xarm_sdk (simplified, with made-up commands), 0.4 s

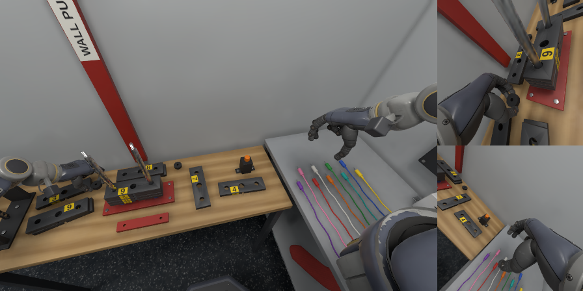R 372 -366 1053, 0 0 -100, 97 26 0, 64, tips 15 8 124, 24 86 125, 6 86 126, -10 40 66, -21 39 59. L 547 344 822, 1 0 -100, -71 70 -1, 24, tips 15 -27 124, 24 -67 126, 6 -65 125, -10 -41 58, -21 -40 53. Base. Head -12 48. Camera 110 -17 1417, 66 -15 -74, -22 -98 0
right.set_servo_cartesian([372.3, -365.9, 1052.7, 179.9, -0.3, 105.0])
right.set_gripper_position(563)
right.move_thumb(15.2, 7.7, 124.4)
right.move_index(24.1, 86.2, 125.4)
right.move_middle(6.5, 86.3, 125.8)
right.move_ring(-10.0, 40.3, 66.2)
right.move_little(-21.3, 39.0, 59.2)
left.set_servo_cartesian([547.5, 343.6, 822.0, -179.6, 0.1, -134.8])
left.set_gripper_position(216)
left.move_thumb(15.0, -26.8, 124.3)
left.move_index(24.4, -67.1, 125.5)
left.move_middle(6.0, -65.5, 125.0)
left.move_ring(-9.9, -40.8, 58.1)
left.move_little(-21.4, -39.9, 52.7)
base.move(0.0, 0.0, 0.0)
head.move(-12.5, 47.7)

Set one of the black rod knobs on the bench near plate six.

right.set_servo_cartesian([372.4, -366.0, 1052.6, 179.9, -0.3, 105.0])
right.set_gripper_position(560)
right.move_thumb(15.2, 7.5, 124.3)
right.move_index(24.1, 86.1, 125.5)
right.move_middle(6.5, 86.2, 125.9)
right.move_ring(-10.1, 40.4, 65.6)
right.move_little(-21.0, 39.0, 59.3)
left.set_servo_cartesian([453.1, 354.0, 820.5, -179.6, -0.3, -134.9])
left.set_gripper_position(86)
left.move_thumb(17.0, -43.5, 120.2)
left.move_index(22.8, -56.3, 122.7)
left.move_middle(5.8, -58.8, 122.8)
left.move_ring(-9.9, -42.0, 56.2)
left.move_little(-21.5, -41.2, 50.7)
base.move(0.1, -0.1, 0.0)
